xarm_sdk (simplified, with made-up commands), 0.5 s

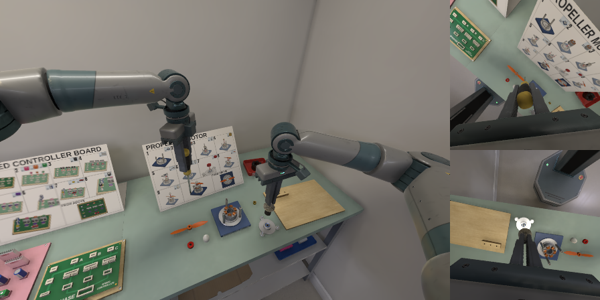R 514 -263 161, 0 0 -100, -17 99 0, 7. L 619 16 287, 0 0 -100, 89 -46 0, 29. Base. Camera 142 -20 667, 80 -17 -57, -20 -98 0
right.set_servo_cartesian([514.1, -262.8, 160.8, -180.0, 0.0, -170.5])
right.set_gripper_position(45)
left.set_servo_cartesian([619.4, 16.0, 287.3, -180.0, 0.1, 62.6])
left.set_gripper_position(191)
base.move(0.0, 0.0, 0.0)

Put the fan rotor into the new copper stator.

right.set_servo_cartesian([565.8, -155.7, 190.5, -179.9, -0.2, -170.4])
right.set_gripper_position(0)
left.set_servo_cartesian([620.2, 16.9, 287.1, -180.0, 0.2, 62.6])
left.set_gripper_position(124)
